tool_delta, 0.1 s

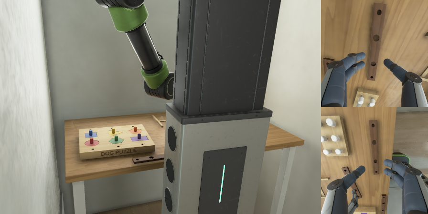R 403 406 1203, 0 100 0, 40 0 -92, 42, tips 0 -30 146, 12 29 147, -12 29 146. L 172 489 1267, -1 100 0, -53 0 85, 41, tips 0 30 145, 12 -29 147, -12 -29 146. Base. Camera 563, 1 31 95, 100 -4 0

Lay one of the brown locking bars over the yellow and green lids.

R500500500500500500499t500501500i500500500m500500501 L501500516500500500501t500500500i500500500m500500500 B500500500
